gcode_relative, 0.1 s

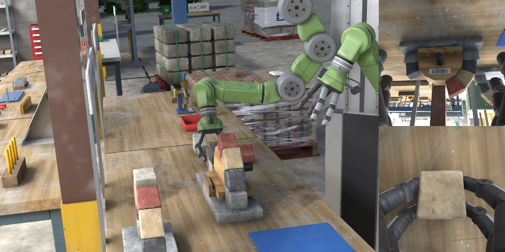R 320 -413 31, 33 27 -91, 62 -78 -1, 43, tips 18 -30 146, 18 29 146, -18 29 146, -18 -30 146. L 401 -13 249, 31 -43 -85, 81 59 0, 126, tips 19 74 147, 18 -74 147, -18 -75 147, -18 74 147. Base. Camera 1828 535 652, -79 -55 -27, -55 83 -6

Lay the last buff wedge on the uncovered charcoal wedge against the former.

T1 G91 G1 X8.3 Y-1.8 Z8.9 A0.0 B0.0 C0.0 S28.3
T1 M100 (thumb) 0.0 -2.7 1.3
T1 M100 (index) 0.0 3.6 2.4
T1 M100 (middle) 0.0 3.6 2.4
T1 M100 (ring) 0.0 -3.7 2.4
